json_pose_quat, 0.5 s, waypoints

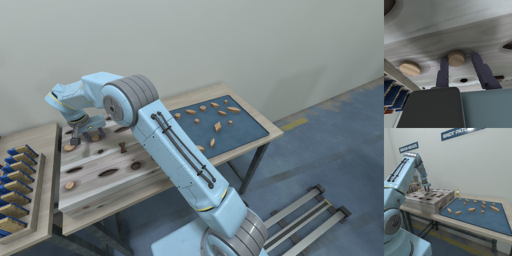R 607 308 114, 1 0 -100, 0 -100 0, 41. Base. Camera 13 148 629, 63 -32 -71, -45 -89 0
{"arm": {"position": [0.607, 0.308, 0.114], "rotation": [0.001, 1.000, 0.000, 0.007], "gripper": 0.041}, "base": [0.000, 0.000, 0.000]}

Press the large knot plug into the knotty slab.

{"arm": {"position": [0.607, 0.311, 0.118], "rotation": [0.001, 1.000, -0.001, 0.006]}}
